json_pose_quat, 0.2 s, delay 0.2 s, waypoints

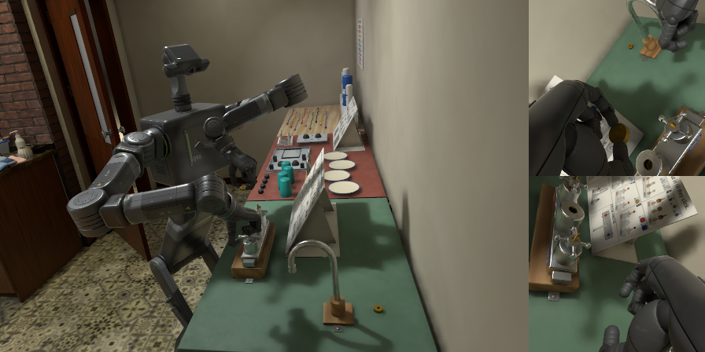R 420 -202 202, 0 0 -100, -2 100 0, 23, tips 16 21 107, 16 73 108, 6 44 74, -10 40 66, -21 39 60. L 291 -44 273, 0 0 -100, -99 -11 0, 9, tips 18 -30 107, 19 -63 108, 6 -45 63, -10 -43 56, -22 -42 51. Base. Camera 1084 -827 747, -62 69 -36, 77 63 -11
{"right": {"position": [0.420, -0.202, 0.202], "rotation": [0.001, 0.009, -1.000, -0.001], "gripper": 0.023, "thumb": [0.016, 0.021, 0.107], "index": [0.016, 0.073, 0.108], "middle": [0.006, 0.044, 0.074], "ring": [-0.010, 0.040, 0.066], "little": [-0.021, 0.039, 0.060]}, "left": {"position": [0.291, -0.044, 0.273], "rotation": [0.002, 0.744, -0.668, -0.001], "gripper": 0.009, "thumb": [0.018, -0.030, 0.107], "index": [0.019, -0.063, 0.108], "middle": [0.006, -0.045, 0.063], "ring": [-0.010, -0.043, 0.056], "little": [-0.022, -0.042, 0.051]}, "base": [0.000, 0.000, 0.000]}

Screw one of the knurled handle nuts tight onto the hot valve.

{"right": {"position": [0.419, -0.203, 0.202], "rotation": [0.007, 0.009, -1.000, 0.001], "thumb": [0.016, 0.020, 0.107], "index": [0.017, 0.073, 0.107], "middle": [0.007, 0.044, 0.073], "ring": [-0.010, 0.040, 0.067]}, "left": {"gripper": 0.000, "thumb": [0.018, -0.036, 0.103], "index": [0.020, -0.054, 0.104], "middle": [0.007, -0.045, 0.063], "ring": [-0.010, -0.043, 0.055]}, "base": [-0.021, -0.015, 0.237]}
